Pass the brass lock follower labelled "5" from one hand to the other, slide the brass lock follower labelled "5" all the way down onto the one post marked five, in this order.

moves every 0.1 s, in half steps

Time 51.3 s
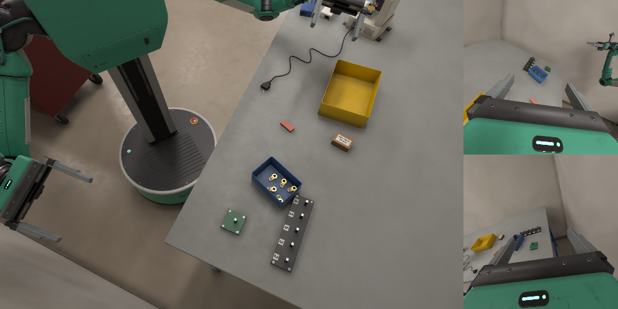C562 R419633293590530468461520410110e327692344 L565637415469531410406480526110e529681511

R496498501 L496498501500500500460
L494502496502500499460
L491506486504500499460
L483516470508498497460
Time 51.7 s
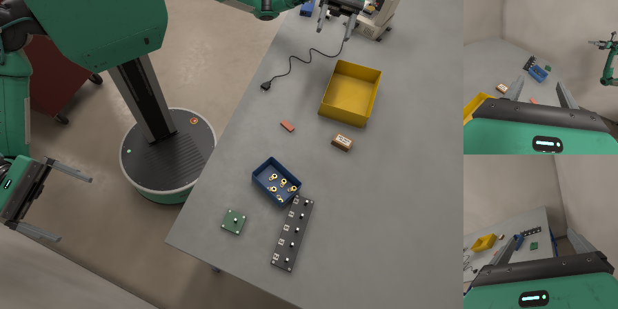C562 R419633293590530468461520410110e326691344 L564638413469533411405480526058e529681511

L476528451514496497460
L468540433520496495469
L461550419523496494500
L458554411525494493500
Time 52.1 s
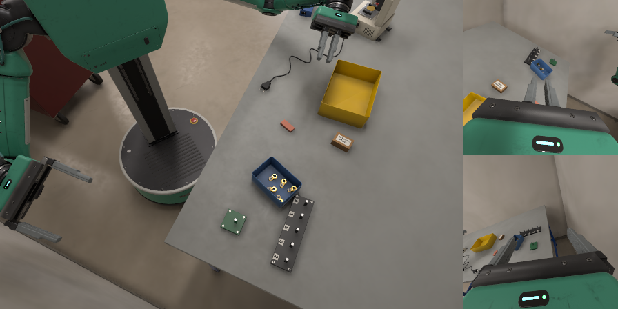C562 R419633293590530468461520410110e326691344 L558647399472545415404480521017e533676511

L457554409525494493500
L456552412525494493500e549446466
L455552410525494493500e550454444
L455552410523494494500e541476420
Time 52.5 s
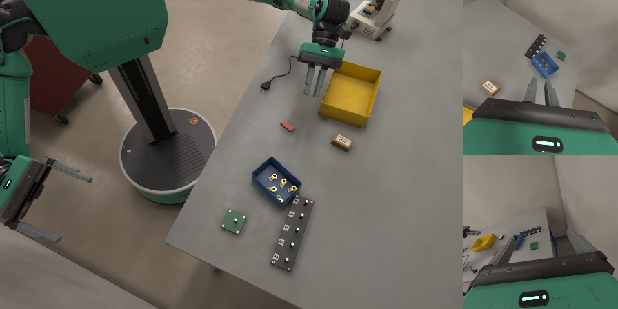C562 R419633293590530468461520410110e326691344 L549659379478562425403481513017e543665503

L458552411523494494500e527506397
L455552410525494493500e514528378
L455552410525494491500e503534370
L455554410526492491500
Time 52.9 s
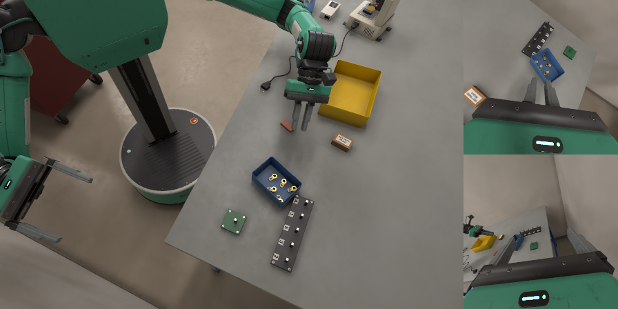C562 R419633293590530468461520410110e327691344 L539673357485577438401485504017e547669479

L459556413527492493500
R499498503 L459560415526492491500
L461562419528492490500
R499498503 L466558427528492490500
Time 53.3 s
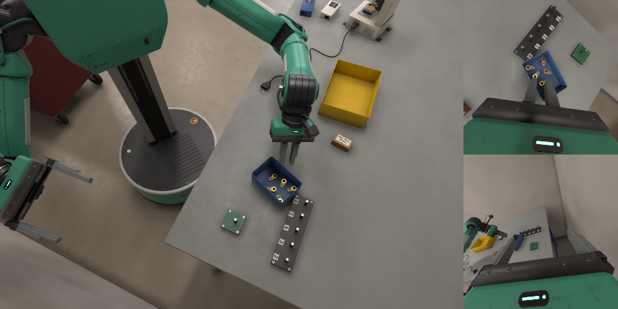C562 R419633293590530468461520410110e327691344 L532685341493588453401490497017e543673452

L472550440525492491500
L480538456517494494500
L487524475511496496500
L494510489505498496500
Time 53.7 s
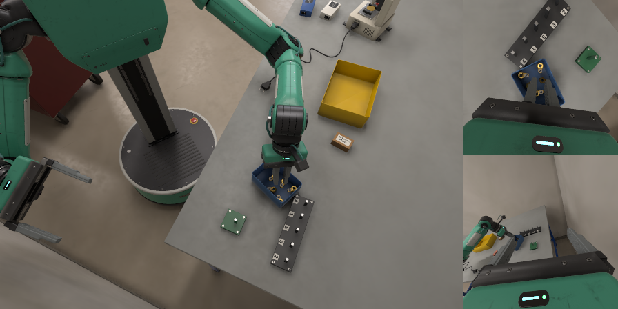C562 R419633292590530468461520410110e326691344 L527695330499594467400496491017e538672436

L497502497
L501500502500500500500
L499498503
hold
hold
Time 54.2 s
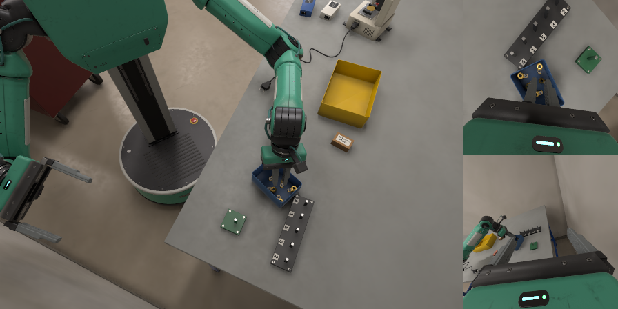C562 R419633293590530468461520410110e326691344 L527695329500595467400497491017e537672435

R499498503
hold
hold
L501498504
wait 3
L500504500500498500500
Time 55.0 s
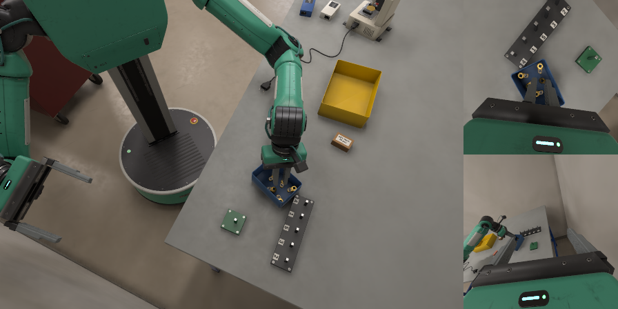C562 R419633293590530468461520410110e326692344 L527695330500595467400497491017e537672436

L499512498500496500500
L501524496500492500500
L501534491500490500500
L500542489500492500500
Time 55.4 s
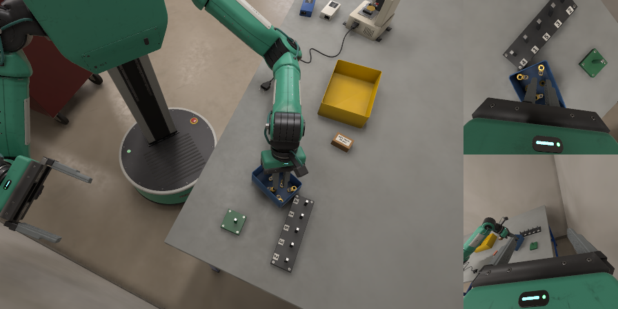C562 R419633293590530468461520410110e326692344 L528700328501595468401496486017e536674435

L500544489500494500500
L501538491e483518495
L501530496
L500522500
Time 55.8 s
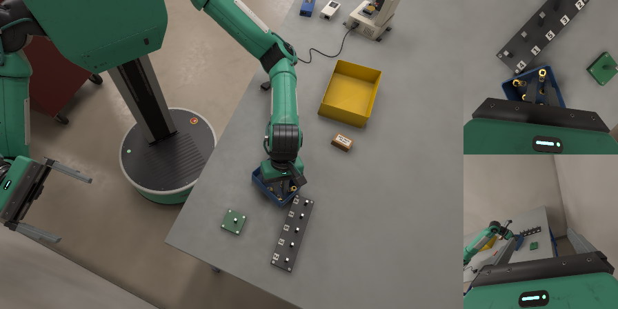C562 R419633293590530468461520410110e326691344 L528709326502595468402496483017e533678434

L499518503
L499516503
L498512501
L501506502
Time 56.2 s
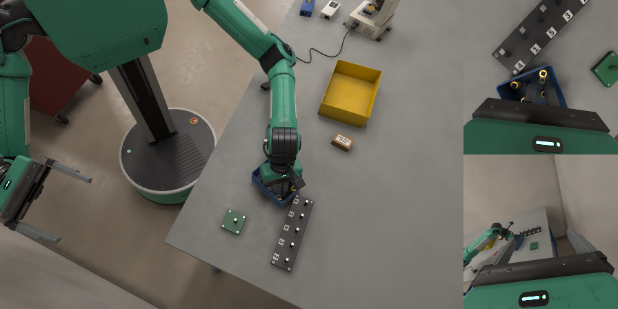C562 R419633293590530468461520410110e326691344 L528712326502595468401496483017e533679435

L501506502500498500500
hold
L499506503500500500483
hold
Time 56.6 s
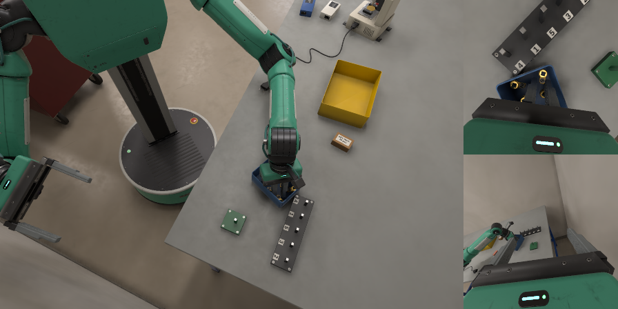C562 R419633293590530468461520410110e326691344 L528712326503594467402497483012e533679435

hold
hold
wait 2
R508502506496496501460 L499494503
R520508510492492503460 L499480503
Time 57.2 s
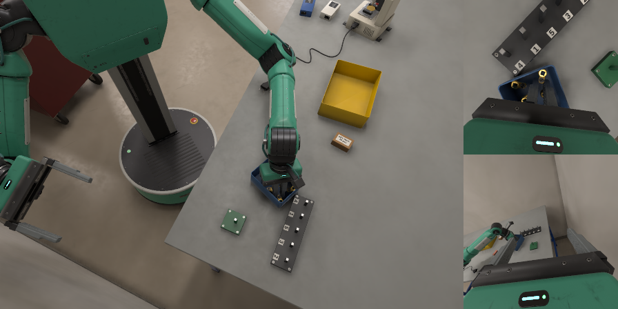C562 R419633293590530468461520410110e327692344 L528712326503594467402497483011e533679435

R540516516487486505460 L499464504
R555524523480478509460 L499452509
R575534531472470512464 L498438518
R587540535469466513500e541500490 L495428521497506499500
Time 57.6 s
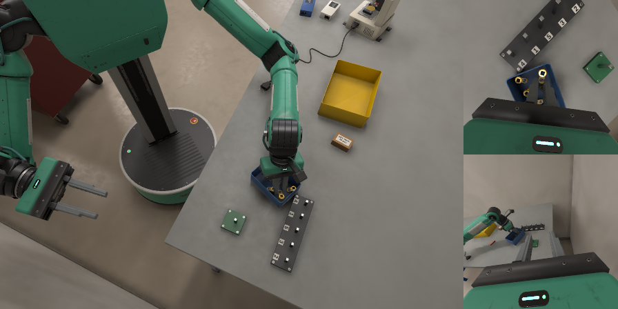C562 R432639297592532479476503403030e330691343 L528702327503594467402497483011e535675435

R592544537467462514500e548498487 L486438515492522488500
R594544539465462515500e549492483 L473452503484538478500
R594546537465462515500e550488480 L466466495480544473500
R591546536465462515500e557486480 L465474491478546474500
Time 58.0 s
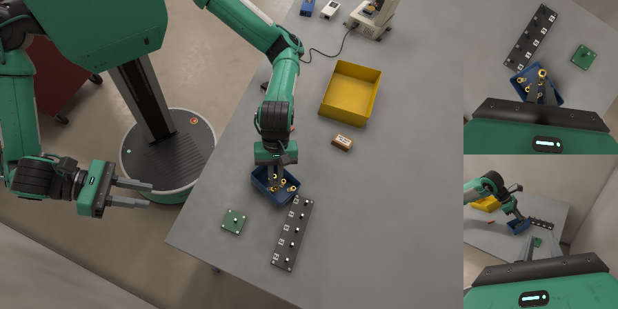C562 R450648304593537494501480402030e341690339 L524692329506591459400507502011e539672438

R591548536465462515500e561482481 L465480491478546474500
R591548536465462515500e565478479 L467480491480546473500
R591546536465462515500e569476480 L465480491480546473500
R589548534465462515500e574472482 L465478491480546473500
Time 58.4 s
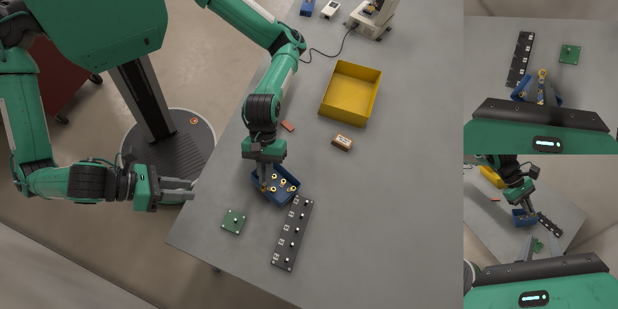C562 R470659311587548509532457416030e355686335 L516688326507582443411530533011e541672442

R585550531467464514500e574472487 L465478491481544475500
R583552530467466514500e573472491 L465480491481542475500
R569546527472470512500 L468484494482536479500
R554536521478476510500 L473486497486530484500
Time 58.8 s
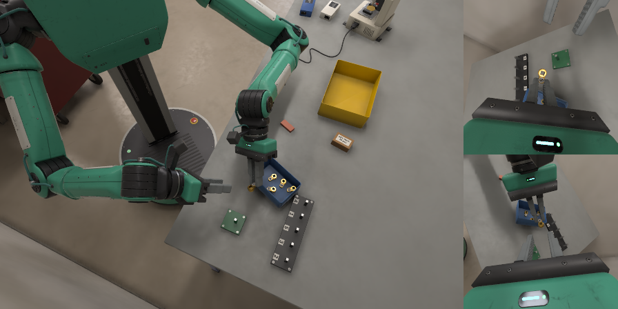C562 R491672319577561519559443443030e370680333 L508684324500571429435554554011e542670446

R536526513484484508500 L480488497490520489500
R520514508491490503500 L489492498495512493500
R506506504496496501500 L494496500
hold
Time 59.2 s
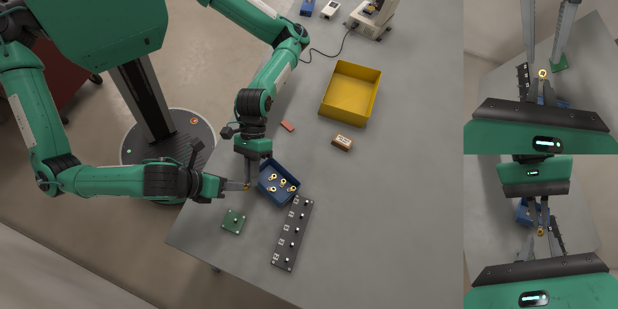C562 R497676321573565521566441454030e375677333 L506682324497568427445560558011e543670446

hold
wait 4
R496496499 L496498499
hold
R496496501
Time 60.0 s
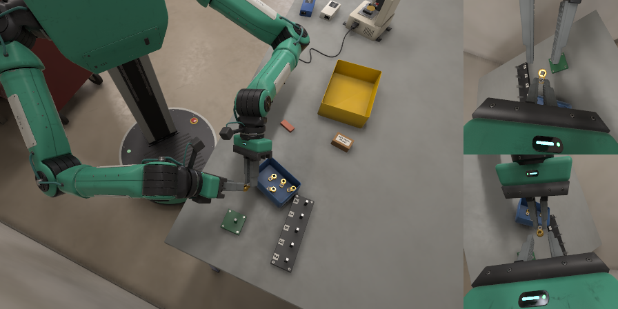C562 R497676321573566520566441454030e375677333 L506682323497568427445560558011e543670446

hold
hold
R501502502500500500494
R503506503
R506512504501502497500
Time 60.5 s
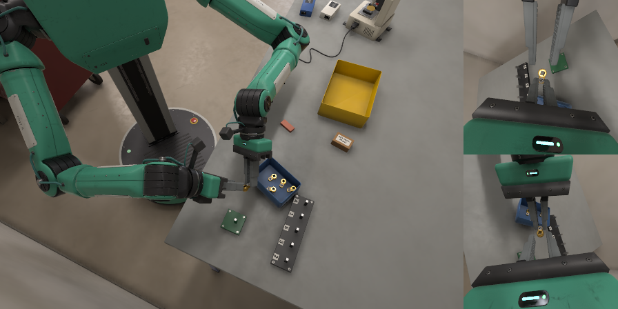C562 R497676321573566521566441454024e375677333 L506682323497568427445560558011e543670446

R510514505503504497500
R510514505
R510512505
R510510505
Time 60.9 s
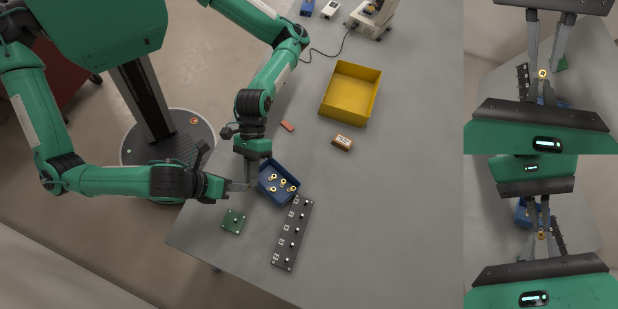C562 R500680322574564520565441452024e376679334 L506682323497568427445560558011e543670446

R510508505
R508508506
R504504505
R501502502
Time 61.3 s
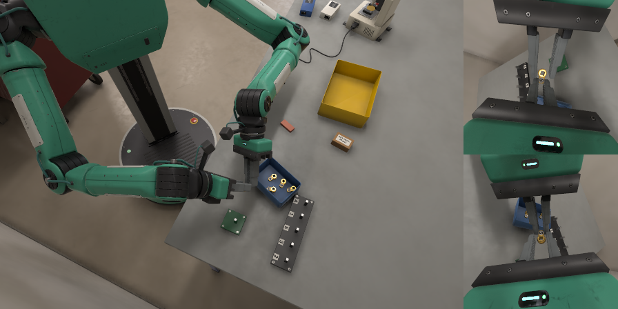C562 R502682323574564520565441452024e378679335 L506682323497568427445560558011e543670446

hold
R498498501500500500476
hold
hold
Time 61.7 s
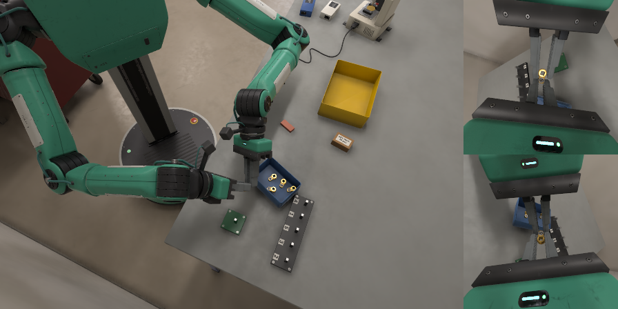C562 R503682322574565520565441452017e378679335 L506682323497568427445560558011e543670446

hold
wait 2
L496498501500500500510
hold
hold
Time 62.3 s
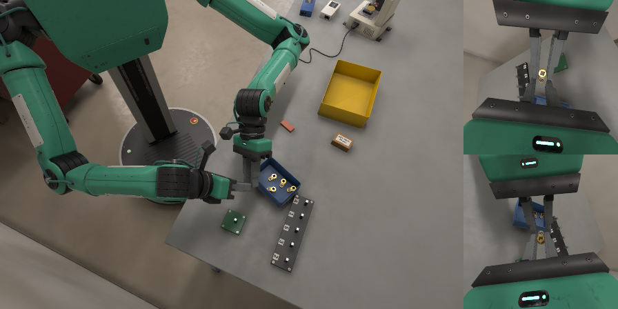C562 R503682322574565520565441452017e378679335 L506682324497568427445560558021e543670446

hold
L499496504
L501492510
R500498500502504499500 L507486519
R507498495504508499500 L513482531
